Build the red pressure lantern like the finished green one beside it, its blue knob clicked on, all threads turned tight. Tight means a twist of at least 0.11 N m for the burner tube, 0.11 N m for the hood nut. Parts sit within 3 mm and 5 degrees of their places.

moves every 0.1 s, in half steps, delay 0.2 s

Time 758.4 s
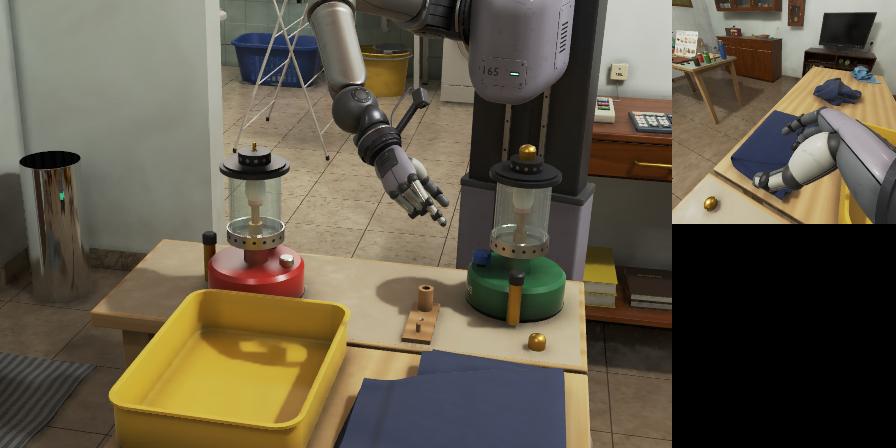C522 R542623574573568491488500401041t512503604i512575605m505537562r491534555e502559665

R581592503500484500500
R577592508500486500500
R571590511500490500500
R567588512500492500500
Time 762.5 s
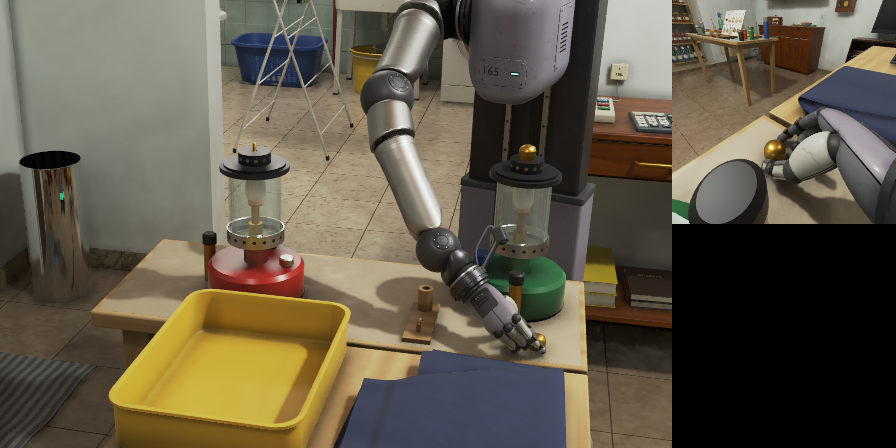C522 R579676580573568507509500400015t513520605i513559605m505536562r491534556e524603655

Rt500499500i500497500
Rt500504499i500495499r500500499
Rt501509497i501491497m500500498r500500498
Rt501514496i501488496m500500497r500500497
hold
Rt501513497i502488497m500500497r500500498
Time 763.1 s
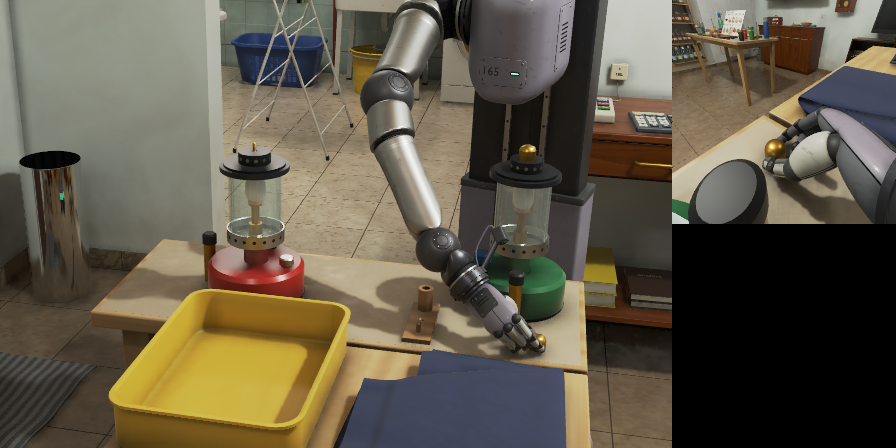C522 R579676580573568507509500400011t513523604i513555605m505537561r491534554e524603655

Rr500500498
Rm500500497r500500498
hold
Rm500500497r500500498
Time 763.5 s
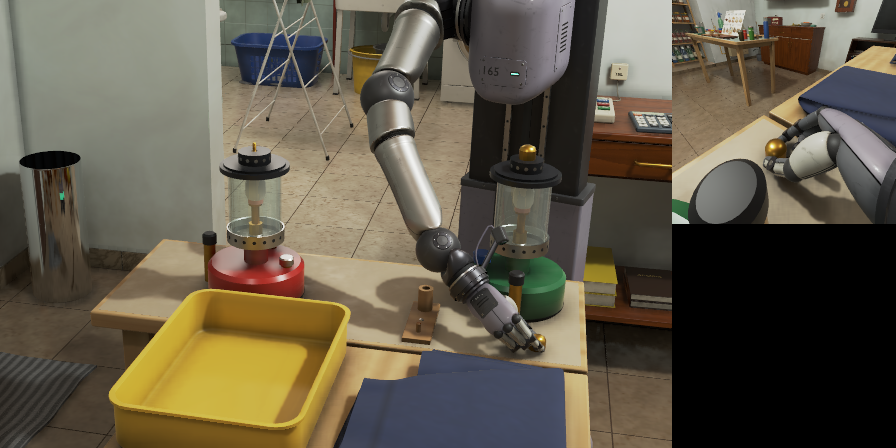C522 R579676580573568507509500400010t513523604i513556605m505537558r492534552e524603655

hold
hold
R497480497m500500498r500501498
R490460493
R478434488
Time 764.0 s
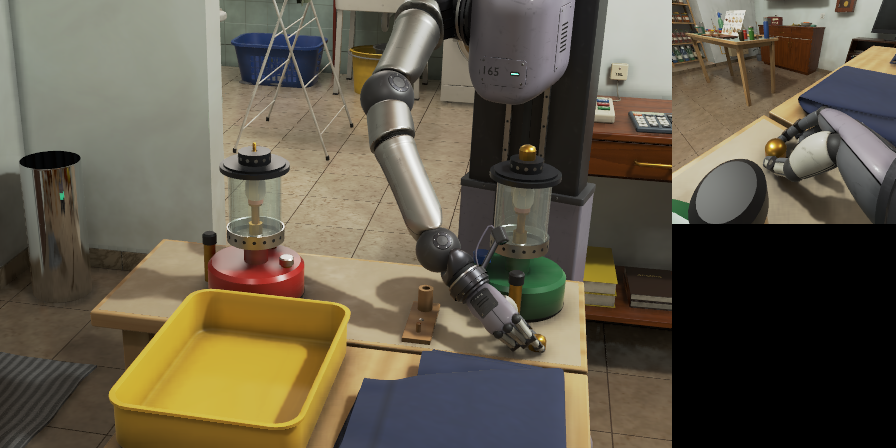C522 R579676580573568507509500400010t513523604i513556605m505537555r492534549e524602655

R468416485m500501499r500501499
R455404481
R448400480
R438396482500504500500e463410502
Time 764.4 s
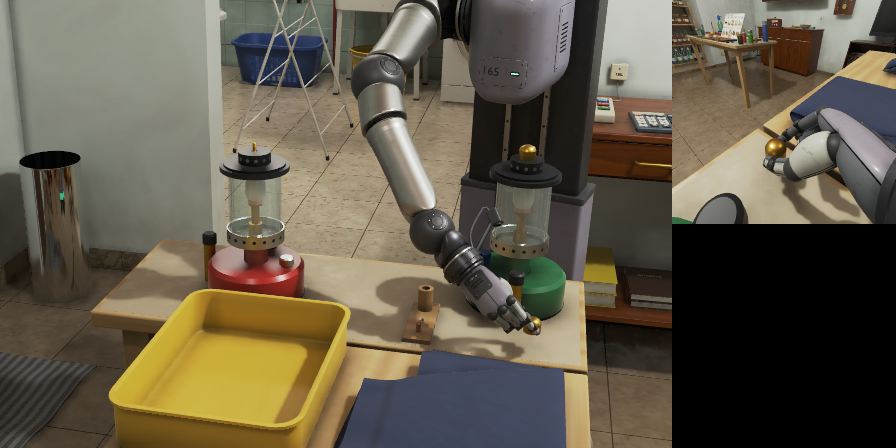C522 R575664577573568507509500400011t513523604i513556605m505537553r491535547e519593654

R431392483500506500500
R424386488500512500500
R418384493500516500500
R415384498500520500500
